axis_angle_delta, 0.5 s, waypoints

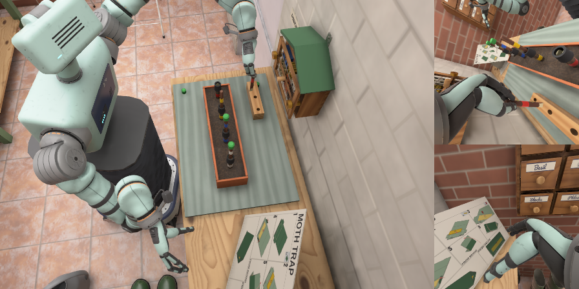R 430 -412 1044, 75 -2 -66, -4 -100 -2, 81, tips 13 -10 103, 18 89 104, 3 90 105. L 572 207 1015, 32 -2 -95, -4 100 -3, 4, tips 13 -31 104, 20 -45 105, 6 -49 106. Base. Camera 531 -505 1857, -6 44 -90, 99 10 -2

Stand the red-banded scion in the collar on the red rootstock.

right position: -0.1 0.0 0.0; rotation: -0.11 -0.99 -0.07 0.2
left position: -9.7 -1.5 6.2; rotation: 0.01 1.00 0.03 2.5; gripper: 0.0; thumb: 0.0 -1.4 -0.5; index: -0.1 0.5 -0.2; middle: -0.1 1.0 -0.5
base: 0.0 0.0 0.0
